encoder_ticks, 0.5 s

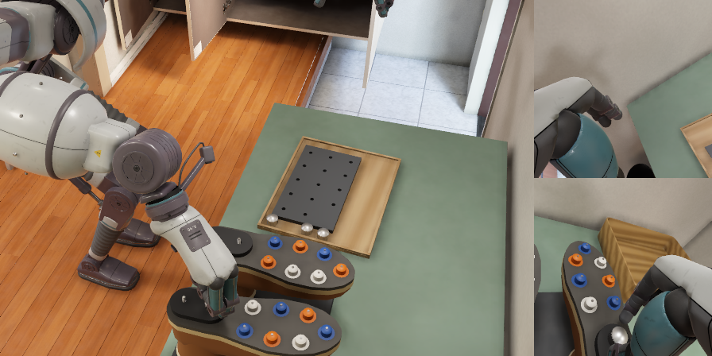R joints 37 113 -10 92 86 -53 48, 676 -758 203, 0 -1 -100, 78 -62 1, 16, tips 21 32 153, 23 83 155, 9 54 92. L joints 142 27 -76 100 72 -97 70, 760 -24 346, 0 0 -100, -100 0 0, 119, tips 22 14 152, 30 -130 154, 6 -130 154. Torso joints 271. Base. Camera 921 -1332 1052, -19 70 -69, 97 26 0
2472,3335,1938,3096,3024,1448,2591,16,21,32,153,23,83,155,9,54,92,3662,2356,1187,3191,2864,942,2844,119,22,14,152,30,-130,154,6,-130,154,271,0,0,2048

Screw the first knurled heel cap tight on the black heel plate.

2519,3178,2040,2981,3242,1383,1937,17,21,32,153,23,83,155,9,54,93,3662,2356,1187,3192,2864,942,2843,119,22,14,152,30,-130,154,6,-130,154,271,0,0,2048
